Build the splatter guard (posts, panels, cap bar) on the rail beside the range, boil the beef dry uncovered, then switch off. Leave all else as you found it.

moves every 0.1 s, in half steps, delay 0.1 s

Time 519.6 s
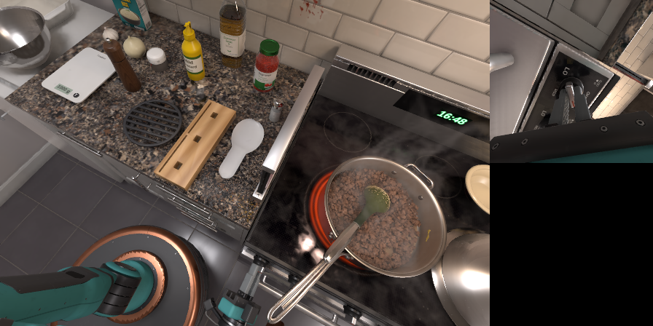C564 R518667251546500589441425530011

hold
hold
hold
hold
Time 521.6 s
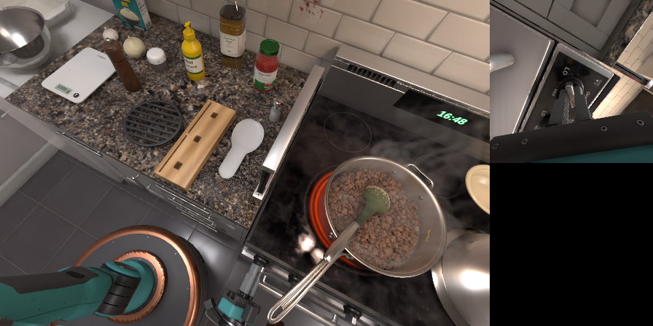C564 R518667251546500589441425530011

hold
hold
hold
hold
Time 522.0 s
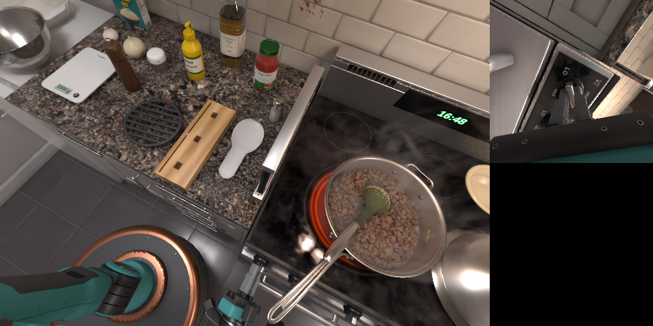C564 R518667251546500589441425530011

hold
hold
hold
hold
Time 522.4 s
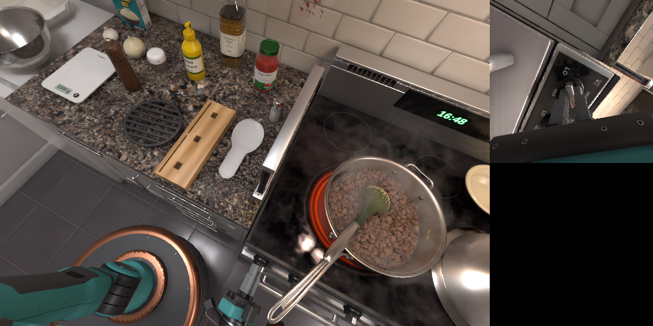C564 R518667251546500589441425530011

hold
hold
hold
hold
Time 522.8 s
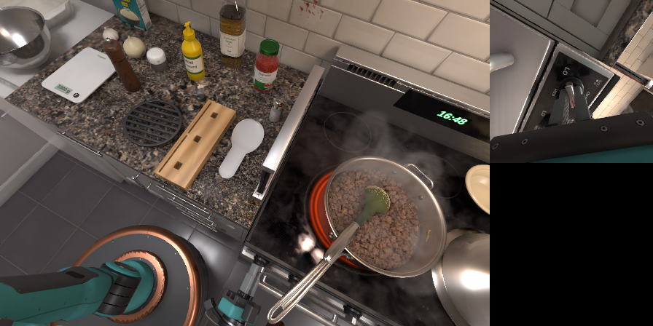C564 R518667251546500589441425530011

hold
hold
hold
hold
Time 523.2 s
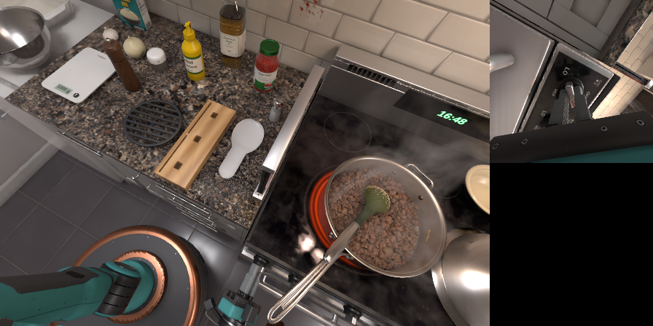C564 R518667251546500589441425530011

hold
hold
hold
hold
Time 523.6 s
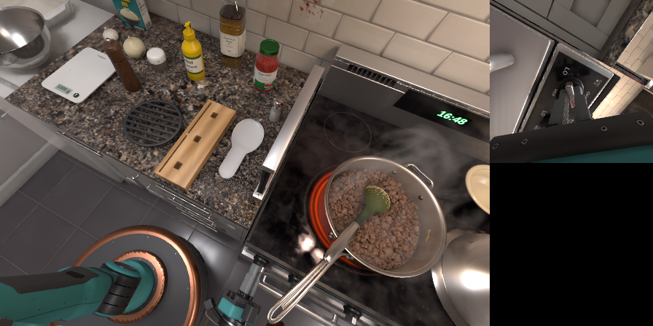C564 R518667251546500589441425530011

hold
hold
hold
hold
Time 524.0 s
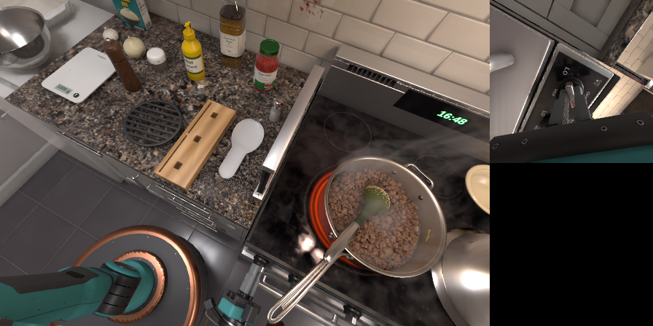C564 R518667251546500589441425530011

hold
hold
hold
hold
